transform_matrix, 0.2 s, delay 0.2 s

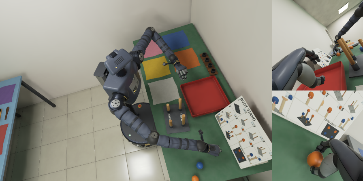R 755 -268 43, 0 0 -100, 97 25 0, 40, tips 15 18 124, 24 74 125, 7 72 125, -10 40 58, -21 40 52. L 444 241 156, 44 -64 -63, -48 43 -77, 44, tips 15 -17 124, 23 -76 125, 6 -77 125, -10 -40 66, -22 -39 59. Base. Camera 599 -632 1489, -33 43 -84, 93 31 -21
right matrix: -0.250 0.968 0.000 0.755 0.968 0.250 0.000 -0.268 0.000 0.000 -1.000 0.043; gripper: 0.040; thumb: 0.015 0.018 0.124; index: 0.024 0.074 0.125; middle: 0.007 0.072 0.125; ring: -0.010 0.040 0.058; little: -0.021 0.040 0.052
left matrix: -0.760 -0.481 0.437 0.444 -0.638 0.426 -0.642 0.241 0.123 -0.766 -0.631 0.156; gripper: 0.044; thumb: 0.015 -0.017 0.124; index: 0.023 -0.076 0.125; middle: 0.006 -0.077 0.125; ring: -0.010 -0.040 0.066; little: -0.022 -0.039 0.059
base: 0.000 0.000 0.000

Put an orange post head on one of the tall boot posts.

right matrix: -0.254 0.967 0.000 0.748 0.967 0.254 0.000 -0.261 0.000 0.000 -1.000 0.107; gripper: 0.025; thumb: 0.016 0.035 0.121; index: 0.023 0.064 0.124; middle: 0.006 0.065 0.123; ring: -0.010 0.041 0.057; little: -0.021 0.041 0.051
left matrix: -0.760 -0.481 0.437 0.444 -0.638 0.426 -0.642 0.241 0.123 -0.766 -0.631 0.157; little: -0.021 -0.039 0.059
